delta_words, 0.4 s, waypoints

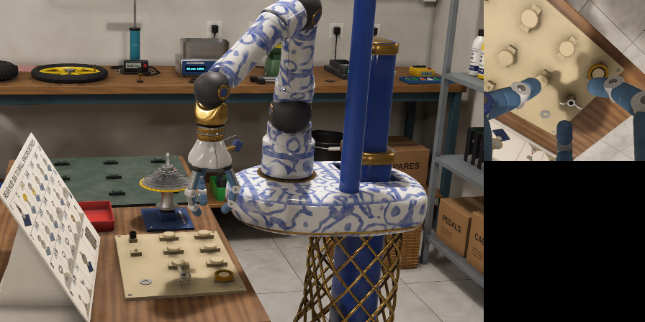R -50 541 1488, 0 100 0, 36 0 -93, 54, tips 0 -35 146, 30 17 147, -30 18 147. Base. Camera 689, 1 28 96, 100 -4 0

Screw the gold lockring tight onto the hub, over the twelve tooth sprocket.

R right 26 down 43 near 39 ccw 26 open 1t500500500i500500501m500499500 B500500500
